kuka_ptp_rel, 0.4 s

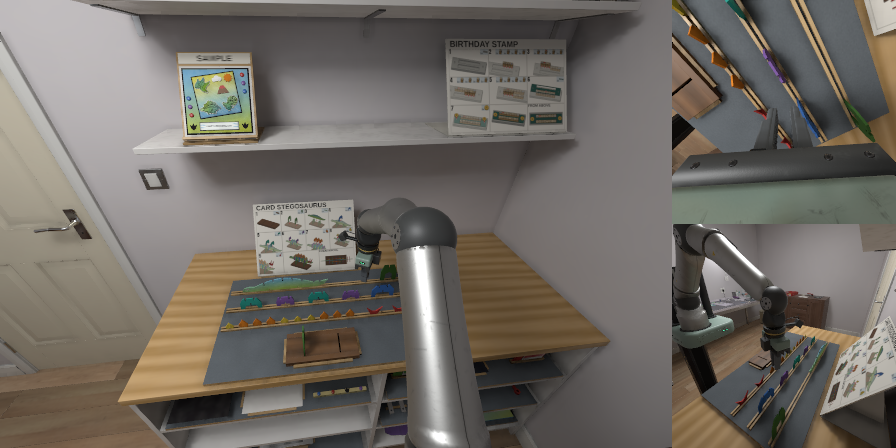R joints 9 46 8 78 -7 56 -61, 655 -39 960, -1 0 -100, 88 -47 -1, 14. Torso joints 571. Base. Camera 21 139 1603, 83 -10 -55, -12 -99 0

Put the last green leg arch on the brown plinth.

PTP_REL {A1 6.58, A2 12.28, A3 4.30, A4 -22.91, A5 -4.61, A6 11.28, A7 -26.63}
